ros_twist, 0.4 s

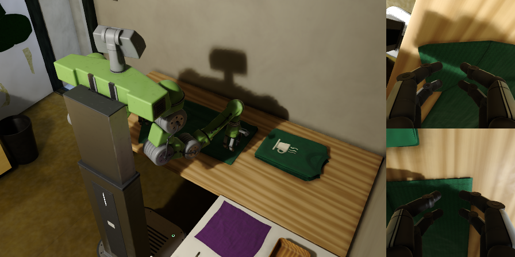R 457 -311 87, 1 0 -100, -100 -1 -1, 30, tips 18 -24 146, 18 22 146, -18 22 146, -18 -22 146. L 343 193 102, 5 0 -100, 87 49 5, 29, tips 18 23 147, 18 -22 146, -18 -22 146, -18 22 146. Base. Camera -759 -900 1305, 63 44 -64, 57 -82 0

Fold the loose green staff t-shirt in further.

right_twist: {linear: {x: -0.041, y: 0.001, z: -0.053}, angular: {x: 0.01, y: 0.02, z: 0.00}}
right_gripper: {position: 0.032}
right_thumb: {thumb_x: 0.000, thumb_y: 0.000, thumb_z: 0.000}
right_index: {index_x: 0.000, index_y: 0.000, index_z: 0.000}
right_middle: {middle_x: 0.000, middle_y: 0.000, middle_z: 0.000}
right_ring: {ring_x: 0.000, ring_y: 0.000, ring_z: 0.000}
left_twist: {linear: {x: -0.086, y: -0.045, z: -0.072}, angular: {x: 0.01, y: 0.07, z: 0.13}}
left_gripper: {position: 0.032}
left_thumb: {thumb_x: 0.000, thumb_y: 0.000, thumb_z: 0.000}
left_index: {index_x: 0.000, index_y: 0.000, index_z: 0.000}
left_middle: {middle_x: 0.000, middle_y: 0.000, middle_z: 0.000}
left_ring: {ring_x: 0.000, ring_y: 0.000, ring_z: 0.000}
cmd_vel: {linear: {x: 0.000, y: 0.000}, angular: {z: 0.000}}
